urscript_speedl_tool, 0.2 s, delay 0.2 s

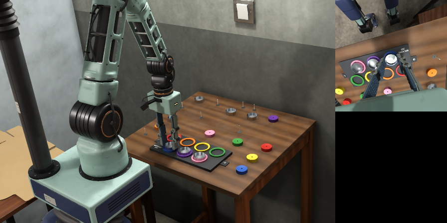R -87 841 1408, -1 100 0, -76 0 65, 39. Base. Camera 882, -5 46 89, 99 11 0

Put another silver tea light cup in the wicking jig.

speedl(in_tool([0.000, 0.000, 0.000, 0.00, 0.00, 0.00]), a=5)
rq_move(170)
set_base([0.000, 0.000, 0.00])
